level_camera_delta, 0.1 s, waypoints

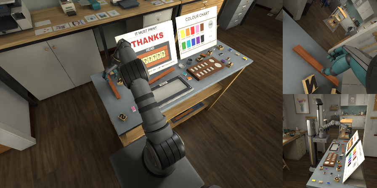R -183 584 554, -1 100 4, -89 0 -45, 34, tips 13 16 105, 18 63 106, 4 63 105. Base. Camera 666, 0 80 60, 100 0 0

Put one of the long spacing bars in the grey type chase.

R491526507501501501501t500500500i500500500m500500501 B500500500
